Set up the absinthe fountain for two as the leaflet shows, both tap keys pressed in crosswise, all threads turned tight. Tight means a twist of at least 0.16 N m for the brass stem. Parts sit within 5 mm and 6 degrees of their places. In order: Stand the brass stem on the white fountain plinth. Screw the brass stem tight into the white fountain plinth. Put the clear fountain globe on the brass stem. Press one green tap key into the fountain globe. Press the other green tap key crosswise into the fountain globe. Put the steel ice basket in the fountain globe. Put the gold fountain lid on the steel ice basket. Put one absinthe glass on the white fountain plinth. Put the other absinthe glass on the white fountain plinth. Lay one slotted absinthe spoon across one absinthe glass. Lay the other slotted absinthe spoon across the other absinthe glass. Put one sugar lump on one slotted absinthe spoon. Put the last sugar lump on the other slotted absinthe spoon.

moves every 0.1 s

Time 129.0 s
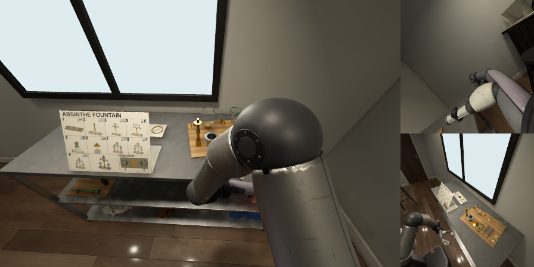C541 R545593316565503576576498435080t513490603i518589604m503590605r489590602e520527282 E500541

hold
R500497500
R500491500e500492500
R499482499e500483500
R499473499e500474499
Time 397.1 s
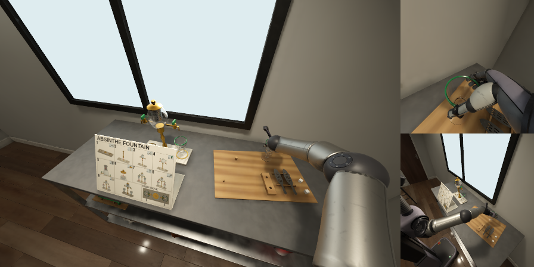C541 R600637385492582557599501514071t512498605i518583606m503579605r489579602e578562292 E500541

R500497499
hold
hold
hold
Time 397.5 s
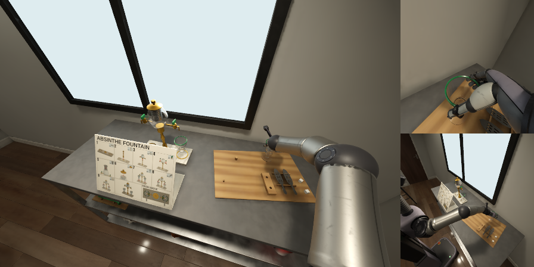C541 R601637385492582557599501513071t512498605i518583606m503579605r489579602e574559294 E500541

hold
Rt502512502i500487502
hold
R500495498
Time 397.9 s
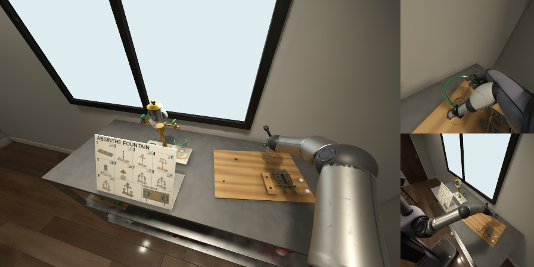C541 R601637385492582557599500513072t513496605i518583606m503579605r489579602e574559295 E500541

R502486494500501500500
R505473490t501513502i499489502
R508459485500502500500
R511448482500502500500
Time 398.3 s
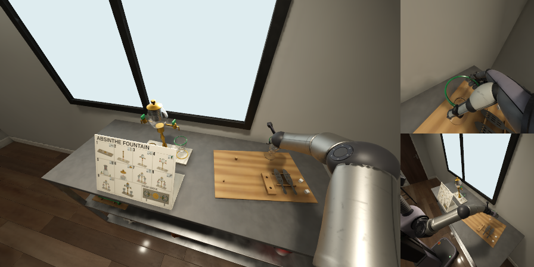C541 R602630383493582557599501512072t513497605i518583606m503579605r489579602e575554291 E500541

R515438480500503500500
R518434479500503500500
R519436480500504500500
R518442483500504500500
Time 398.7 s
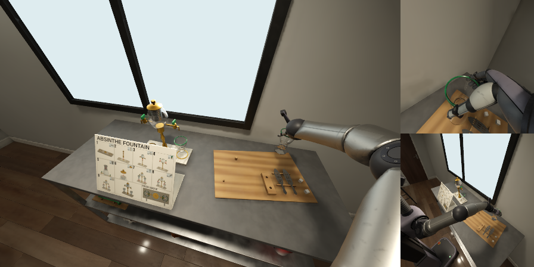C541 R608611377494582557600501509071t513497605i518584606m503579605r489579602e580544282 E500541

R518448485500504500500
R518453488500505499500
R519456489500505499500
R520458490500506500500
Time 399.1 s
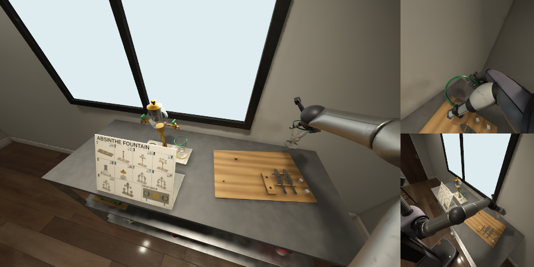C541 R615594373498582558600500503071t513497605i518584606m503579605r489579602e583539275 E500541

R522458489500507500500
R526458489500508500500
R530457488500511500500
R536458487500514500500
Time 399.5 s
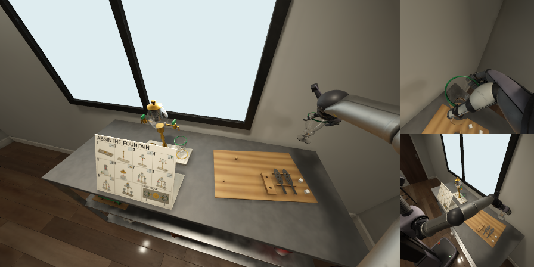C541 R624581370503582557600501493071t513497605i518584606m503579605r489579602e584537272 E500541

R542462484500518500500
R547470479500523499500
R551483472500528499500
R551496465500533500500
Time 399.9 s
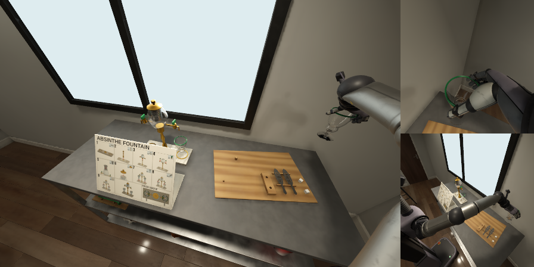C541 R638573364515582555596501472071t513497605i518584606m503579605r489579602e583539275 E500541

R547510460500535500500t500512502i500487502m500499501
R540519458500533500500
R530521462500528499500
R520518470500521499500
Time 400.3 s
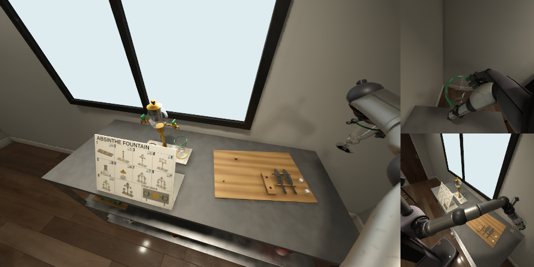C541 R654579351535582545578501438073t512496605i518583606m503579606r489579602e584544278 E500541

R510510481
hold
hold
hold
hold
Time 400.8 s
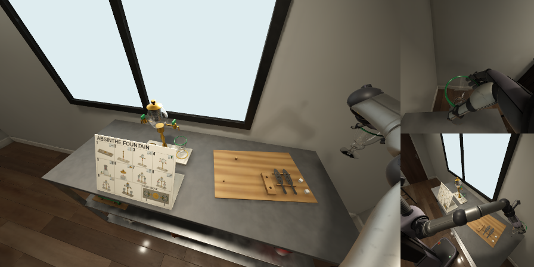C541 R656581347539582543573501432073t512496605i518583606m503579606r489579602e585545278 E500541

hold
B501505507
B502517522
Rt503514502i499489502 B504532539
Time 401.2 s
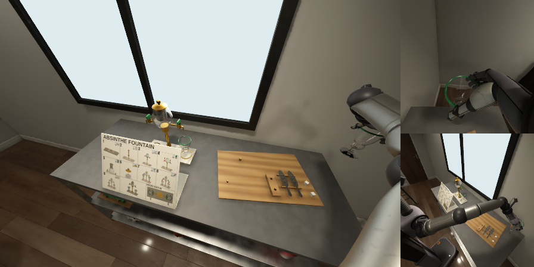C541 R655582348538582543573501432073t512496605i518583606m503579606r489579602e582545279 E500541

B505543553
B506548560
Ri499487502m500498500 B505547559
R502500496500501500500 B504541551
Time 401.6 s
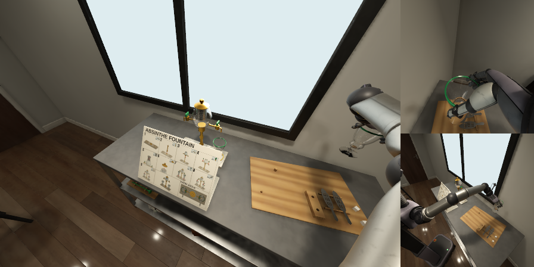C541 R656580347539582542573500432070t513498605i518583606m503579606r489579602e586545277 E500541

R504500495 B503529537
B502514519
B504508512
B509514522
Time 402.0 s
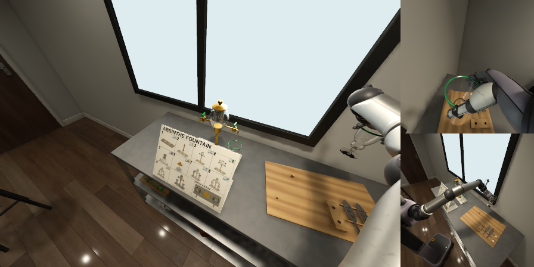C541 R656581347539582542573501431070t514498605i517582606m503578606r489579602e585545278 E500541

Rt500512502i500488502 B515526540
B520537554
B523542560
B522541559
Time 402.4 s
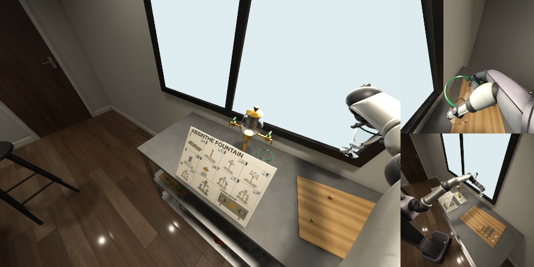C541 R655580348539582542573500432071t513496605i518583606m503578606r489579602e585544278 E500541

B518535550
B513525536
B507512518
B506506512
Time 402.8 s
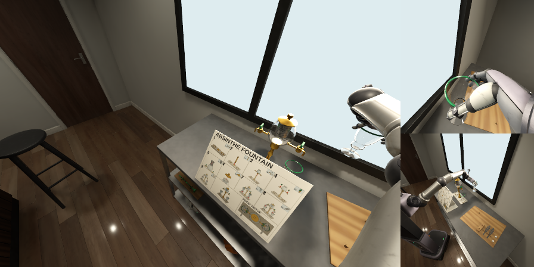C541 R657580347540582542573500431071t513496605i518583606m503578606r489579602e587545277 E500541

B513511523
B523521540
B531529554
B535534560
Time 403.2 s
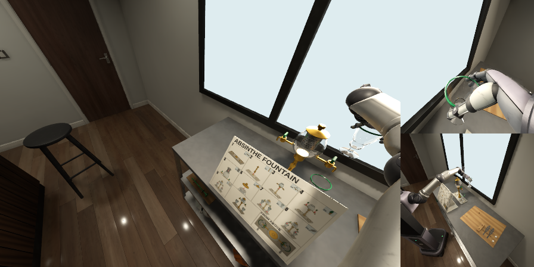C541 R655581348539582542573500432071t512496605i518583606m503578606r489579602e587545274 E500541

B534533559
B529527550
B520518535
B509509517
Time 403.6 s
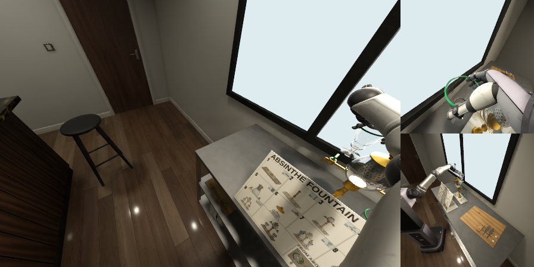C541 R657581347539582542573500431071t512496605i518583606m503578606r489579602e587545275 E500541

B507505512
B516509524
B528517541
B537523555
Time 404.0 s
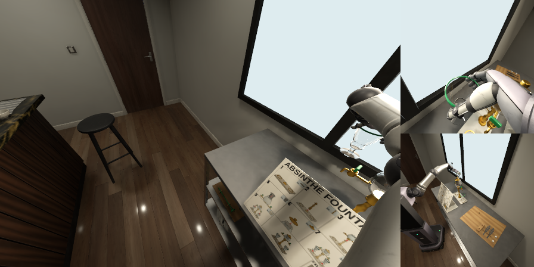C541 R655581348539582543573501432071t512496605i518583606m503578606r489579602e585545277 E500541

B541526561
B539525559
B533521549
B523514534
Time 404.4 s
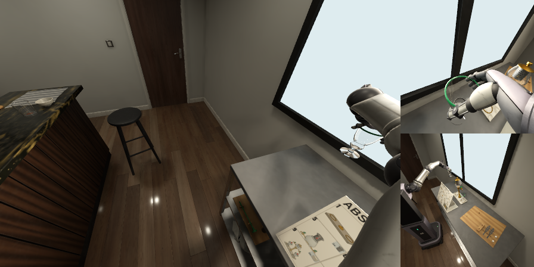C541 R656581347539582542573500432071t512496605i518583606m503578606r489579602e587545274 E500541

B510506516
hold
hold
hold
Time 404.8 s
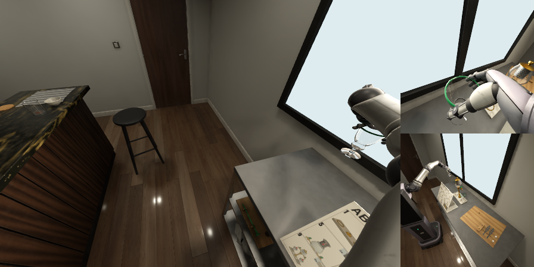C541 R656581347539582542573501431071t512496605i518583606m503578606r489579602e584545279 E500541

hold
hold
hold
hold
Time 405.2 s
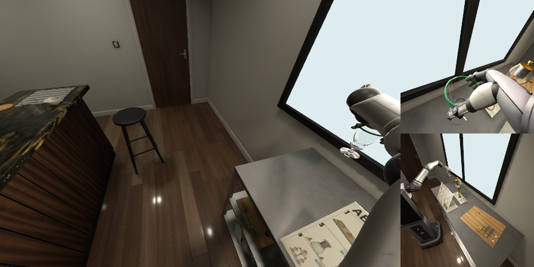C541 R656581347539582542573500432071t512496605i518583606m503578606r489579602e585545278 E500541

hold
hold
hold
E499500
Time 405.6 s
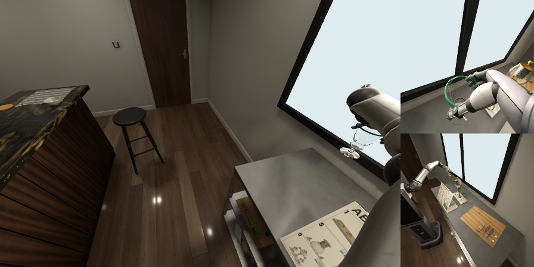C541 R656581347539582542573500432071t512496605i518583606m503578606r489579602e585545278 E500541

E486501
E460503
E426506
Rt503513502m500499500 E394509
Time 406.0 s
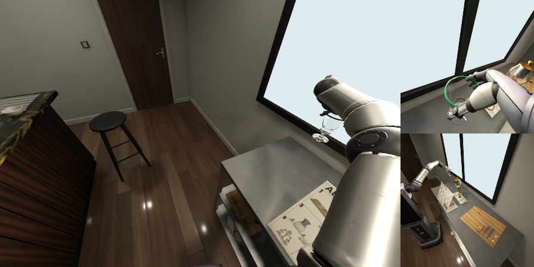C542 R631580375530582549585500447071t512496605i518583606m503578606r489579602e574545294 E489542

E370511
E358511
E360511
E375510
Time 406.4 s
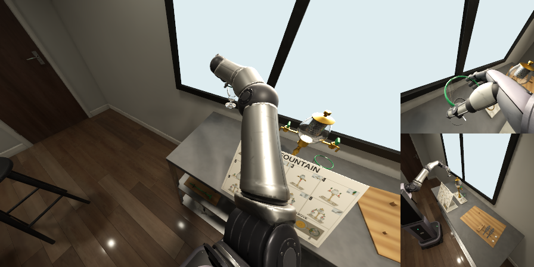C544 R529580425498582557600500503071t514497605i518583606m503578606r489579602e527544325 E455544

E402508
Rt500512502i499487502 E438505
hold
hold
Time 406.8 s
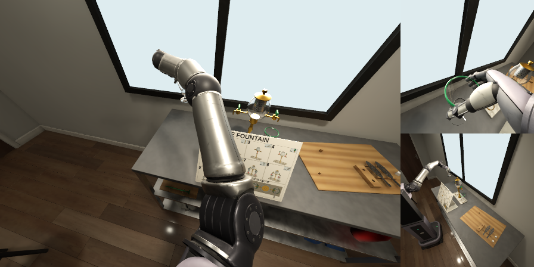C546 R475579425482582555595500530072t513496605i518582606m503578606r489579602e500543329 E439546

hold
hold
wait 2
R510502498500501500500
R520506498500503500500
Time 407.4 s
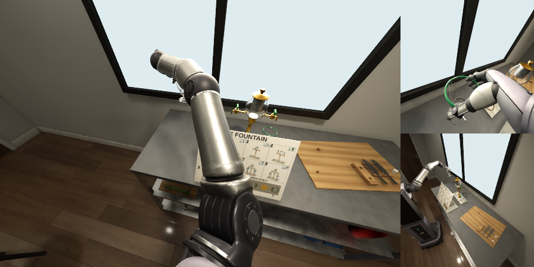C546 R474579425482582555595500531072t513496605i518582606m503578606r489579602e500543329 E439546

R532512496500507500500
R539518493500510500500
R544525487500514500500
R547532481500519500500
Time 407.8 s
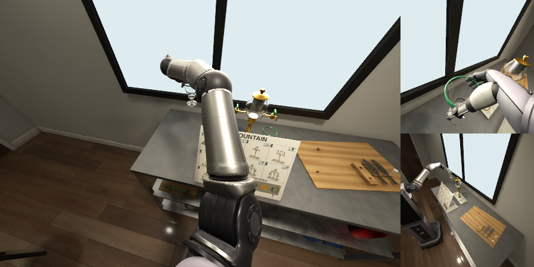C546 R487586423489582556598501519072t513496605i518582606m503578606r489579602e507542330 E439546

R547539474500523500500
R547544469500527500500
R545549465500530500500
R545551463500533499500
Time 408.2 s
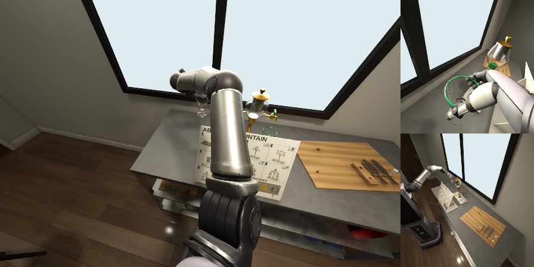C546 R503601415505582557599501490072t513496605i518582606m503578606r489579602e514542330 E439546

R545552463499534499500t500514502
R545552465499534499500e505520509
R548552469500533500500e507523510
R550549475500531500500
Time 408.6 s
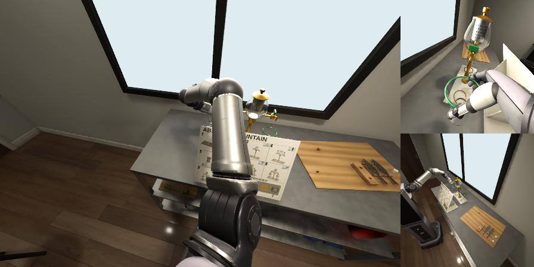C546 R516616405523582552591501458071t512497605i518582606m503578606r489579602e516548333 E439546

R552544483500527500500
R550537490500523500500
R544528496500517500500
R535520499500512500500
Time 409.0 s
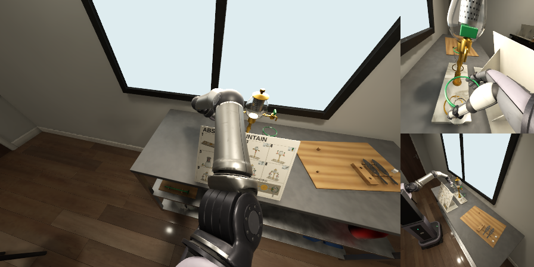C546 R533629401537582544576501435070t512497605i518582606m503578606r489579602e520557336 E439546

R523511500500507500500
hold
hold
hold
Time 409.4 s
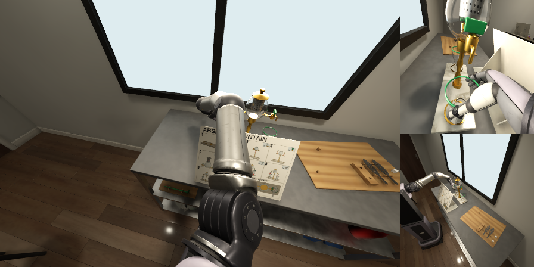C546 R539632402539582542572501431070t512497605i518582606m503578606r489579602e521561337 E439546

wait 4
R499499498
hold
R498499498
hold
hold
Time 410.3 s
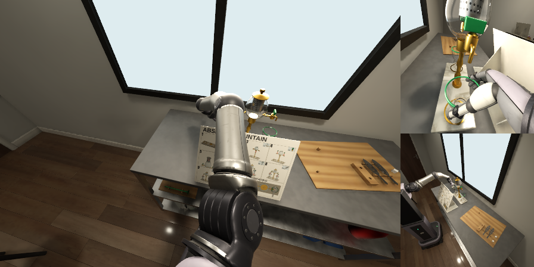C546 R538633401539582542572501431070t512497605i518582606m503578606r489579602e521561337 E439546

hold
R505500498502500498500
R509502496504500497500
R510506496
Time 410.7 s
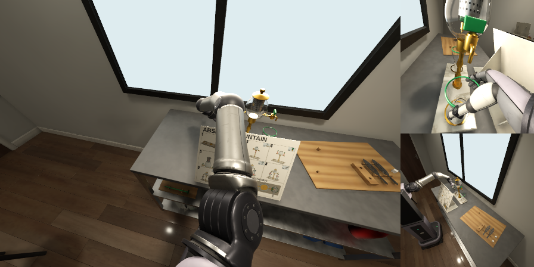C546 R539633401540581543572501431070t512497605i518582606m503578606r489579602e521561337 E439546

R507507496503500498500
R504506497
Rt502513502
hold
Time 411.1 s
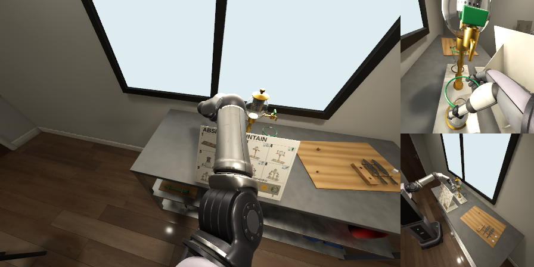C546 R541635401542579545572501431070t512497605i518582606m503578606r489579602e522561337 E439546

hold
hold
R499500499
R499502499
R499504499
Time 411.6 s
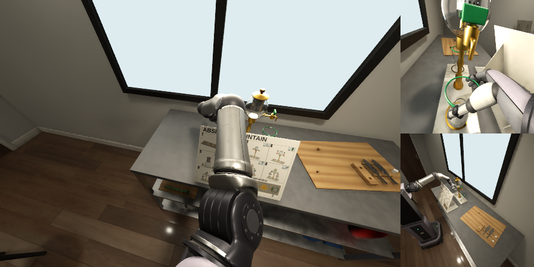C546 R541636401542579545572501431071t513497605i518582606m503578606r489579602e522562337 E439546

R500505499
R500505498
R500498498
hold
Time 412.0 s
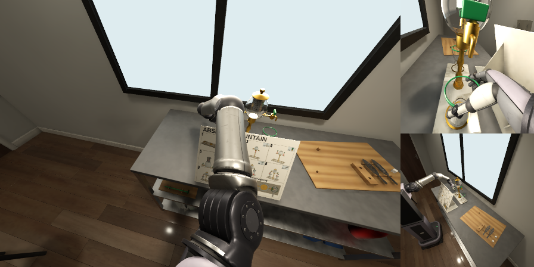C546 R541637401542579545572501431071t514497605i519582606m503578606r489579602e522563338 E439546

hold
R500498499
hold
hold
R500496499
